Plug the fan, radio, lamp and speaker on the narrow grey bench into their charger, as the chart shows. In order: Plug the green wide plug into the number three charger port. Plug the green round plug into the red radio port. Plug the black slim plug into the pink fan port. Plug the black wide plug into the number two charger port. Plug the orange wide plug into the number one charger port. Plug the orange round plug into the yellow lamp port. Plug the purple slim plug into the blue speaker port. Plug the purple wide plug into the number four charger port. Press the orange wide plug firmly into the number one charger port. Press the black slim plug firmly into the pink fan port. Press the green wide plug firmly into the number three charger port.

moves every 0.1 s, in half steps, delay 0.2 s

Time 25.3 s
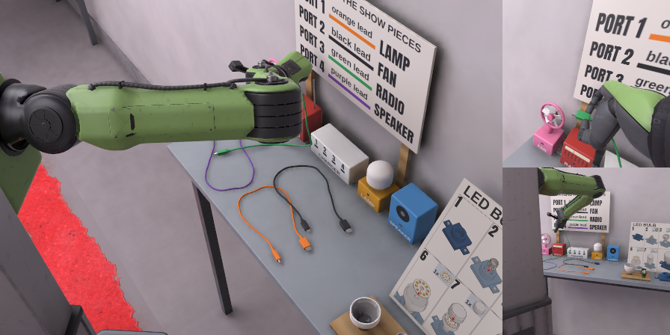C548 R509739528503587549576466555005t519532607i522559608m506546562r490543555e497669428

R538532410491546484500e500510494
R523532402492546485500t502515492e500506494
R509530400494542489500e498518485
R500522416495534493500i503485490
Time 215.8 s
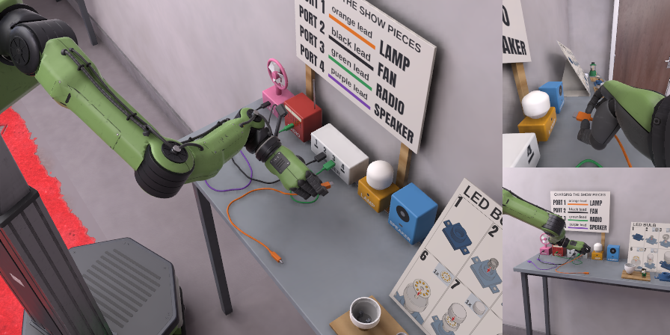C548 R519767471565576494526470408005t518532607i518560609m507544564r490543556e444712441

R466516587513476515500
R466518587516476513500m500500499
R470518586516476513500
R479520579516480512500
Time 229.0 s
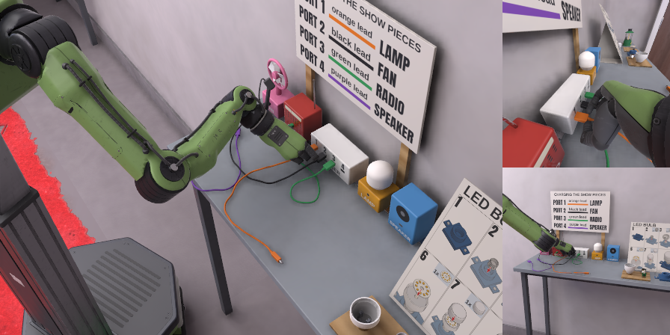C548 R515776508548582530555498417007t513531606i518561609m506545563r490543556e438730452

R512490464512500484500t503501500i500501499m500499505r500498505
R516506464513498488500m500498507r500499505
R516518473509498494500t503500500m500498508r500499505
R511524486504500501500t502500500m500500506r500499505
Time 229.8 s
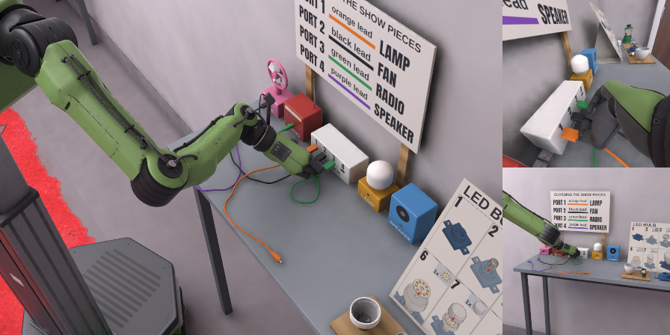C548 R518778500554576536555501416005t517532606i518562608m506543573r490540565e439723444

hold
hold
R502506502498500502500t500504500i500495500
R502508502
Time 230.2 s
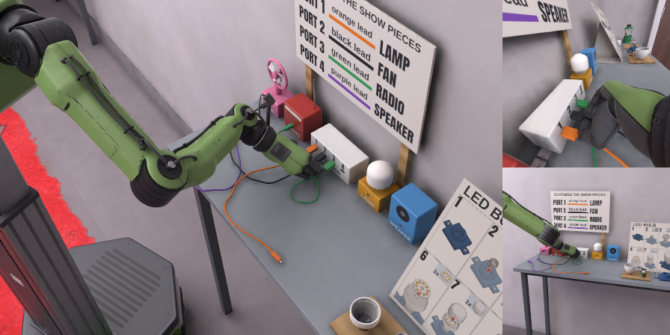C548 R518778499554576536555500416005t518533606i518562608m506543574r490540566e439723444

R502508502498500502500t500504500i501495500
R504504501i501495500
Rt500498500i500499500
R506500501t500503497i500495497m500500499r500500499
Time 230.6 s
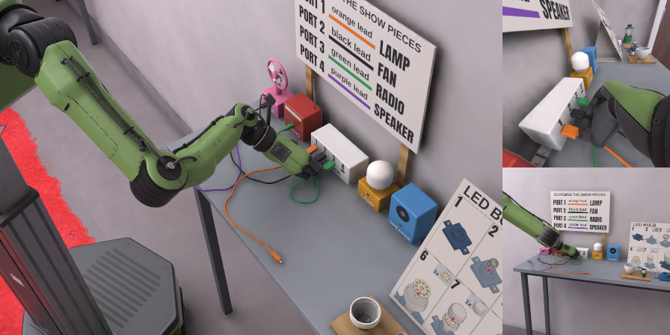C548 R518779500553578535555500417000t518535607i519557608m506543574r490540566e439724445

R507500504t501509495i502491495m500500497r500500497
R507496504t501513494i502489494
R509494504m500500497r500500497
R511492508500500498500m500500497r500500497
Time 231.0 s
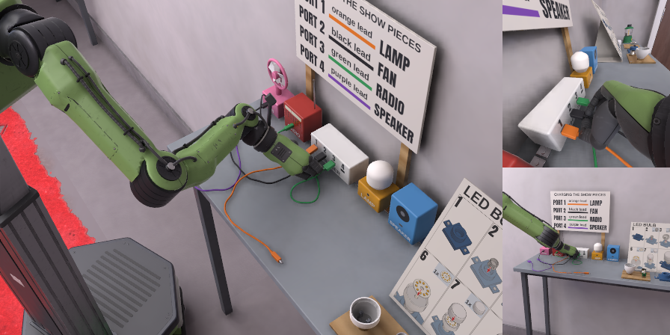C548 R518779499553578534555500416000t518537605i521553606m506543572r490540563e439724446

R513492515m500500497
R515494517t500511494i499491494m500500497r500501497
R516494520m500500497r500501497
R516498520m500500497
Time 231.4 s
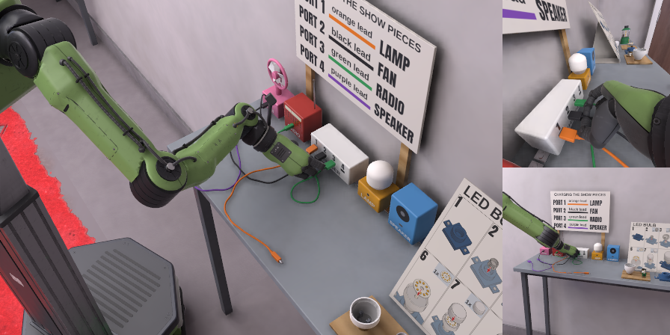C548 R518778499554577533553500415000t519537606i522553607m506543568r490540560e439724446

R515500517m500500497r500501498
hold
Rm500501498r500501498
hold
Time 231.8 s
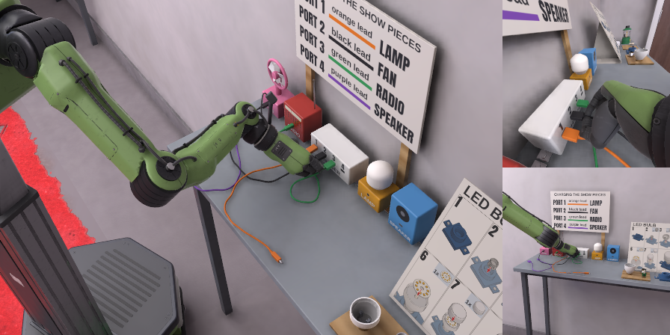C548 R518778499553577534554500416000t517537605i519553606m506544564r490542557e439725446

hold
R509500508t502509496i502492496r500501500
R502500502500500500500t501501500i500500499m500501503r500499504
R500500502t500494502i499509501m500500506r500497507
R498496502498500500500t499492501i497513501m500497509r500497507
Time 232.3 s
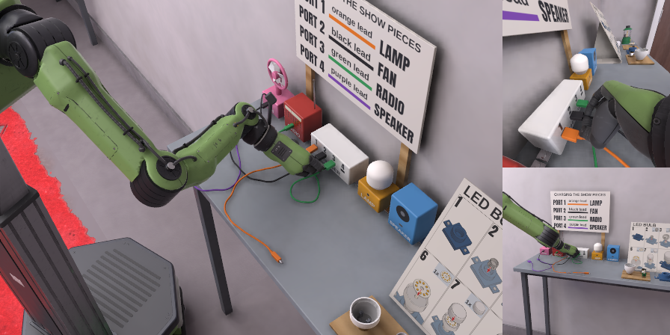C548 R518778499554577534554500416000t519537606i522554607m506545564r490542557e439724445

R485476493497500495500t499490501i497513501m500499508r500499506
R470456477496504491500t499491501i497511501r500501505
R453460461493520492500t500497500i499503500r500501503
R441478449491538496500i500499500
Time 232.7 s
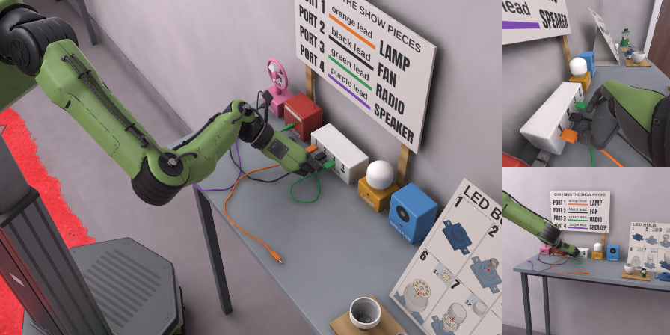C548 R515773497557576532553496415013t517528606i517567608m506543573r490540565e441717442

R435488441488550499500
R435490439487556501500t500501500
R445492450490548500500i500499500
R459494463492536500500
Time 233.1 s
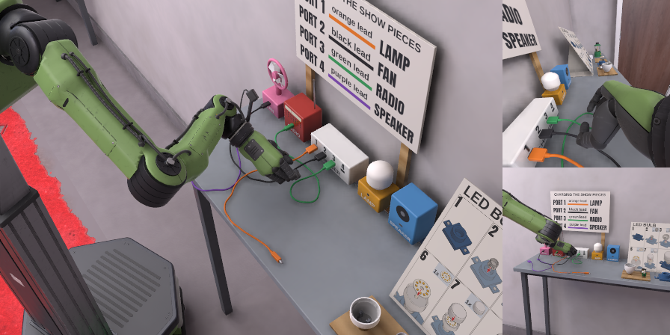C548 R502769484564576506522489403013t517527606i517567608m506544574r490540566e438720441

R478498479496522501500
R491500492
R498500500
hold
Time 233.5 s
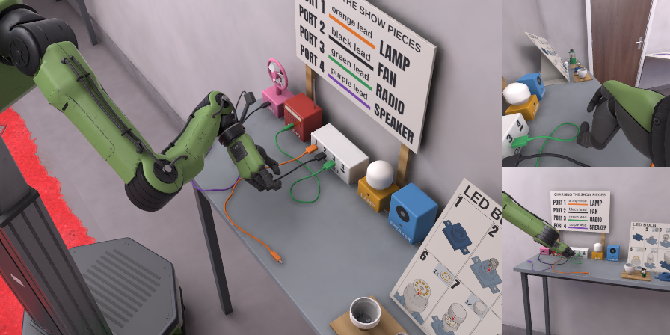C548 R496769479564576492505485401012t517528607i517566608m506544574r490540566e437723443

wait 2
R500494500
R500482500e500484500
R500466500500500500500e500466500
R500452498e502454498
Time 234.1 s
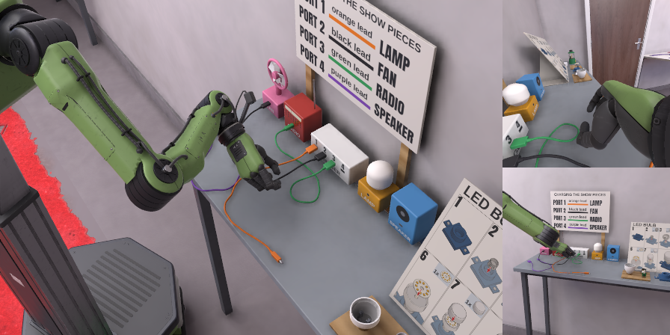C548 R497767479564576492505485401012t517528607i517566608m506544574r490540566e437722443

R498446498e504452499
R500446500e502452498
R500452500e502454500
R500458500e498456500
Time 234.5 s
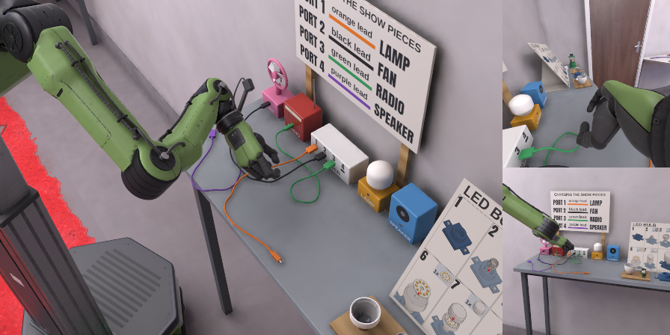C548 R496756479564576491505484401012t517528607i517566608m506544574r490540566e437712443

R500470498e496464499
hold
hold
hold
